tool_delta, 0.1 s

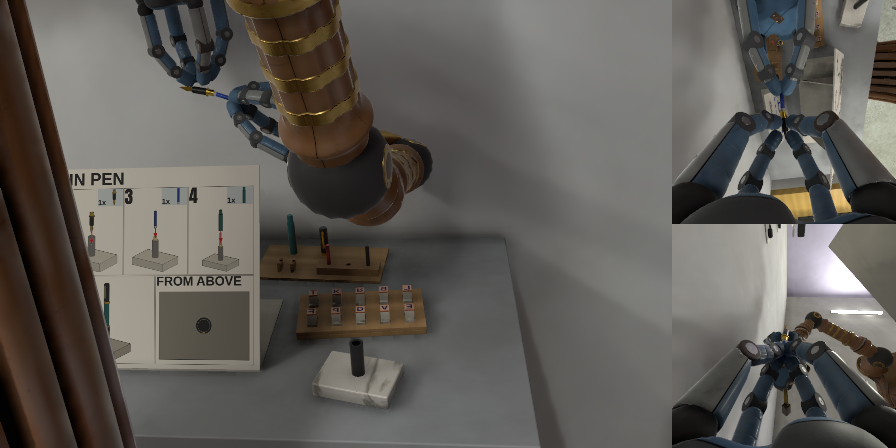R -178 348 1146, -91 -37 18, 13 -67 -73, 0, tips 0 -10 178, 10 0 179, 0 10 179, -10 0 179. L -239 299 1157, 9 100 -4, 52 -8 -85, 15, tips 0 17 179, 17 0 179, 0 -17 179, -17 0 179. Base. Camera 674, -3 45 89, 100 7 0

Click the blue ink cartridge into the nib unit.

R500500500500500500499t500520486i470500478m500470477r533501475 L495497497491511499521t500511500i511500500m500489500r489500500 B500500500
